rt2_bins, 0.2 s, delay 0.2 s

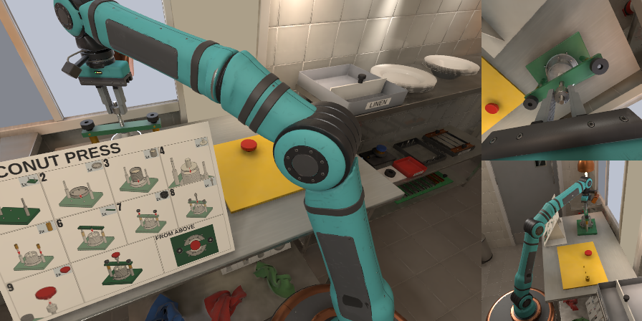R 684 468 209, 0 0 -100, 43 90 0, 25. Base. Camera 4 398 533, 70 -30 -64, -39 -92 1

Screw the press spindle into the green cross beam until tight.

0 128 128 128 127 127 103 223 128 128 128
